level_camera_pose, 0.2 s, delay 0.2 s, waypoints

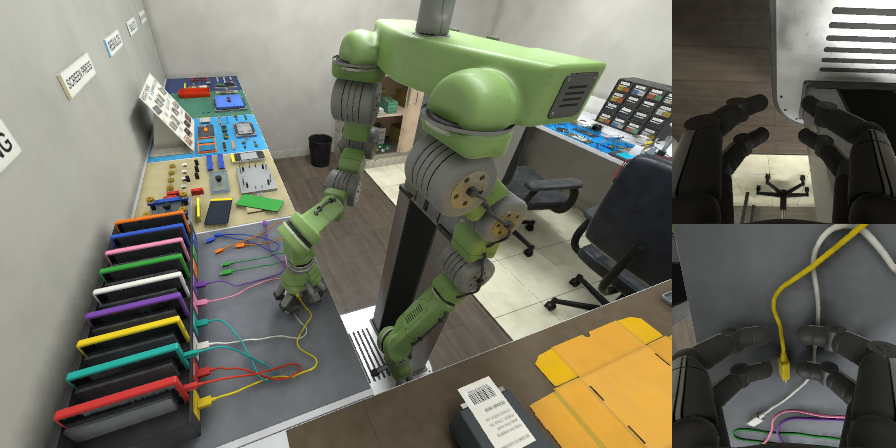R -65 669 491, -2 100 4, -86 0 -51, 20, tips 19 -18 131, 18 18 131, -18 18 131, -18 -19 131. L 259 1033 473, 25 96 9, -35 0 94, 30, tips 18 23 147, 18 -23 147, -18 -23 147, -18 23 147. Base. Camera 1495, 3 63 78, 100 -4 0
R484667373498600504414500449020t500500500i500500500m500500500r500500500 L565758368525596509465500594030t500500500i500500500m500500500r500500500 B500500500

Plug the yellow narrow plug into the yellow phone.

R484669373498600504414500450019t500502500i500497500m500497500r500503500 L565758368525596509465500594029t500500499r500500501
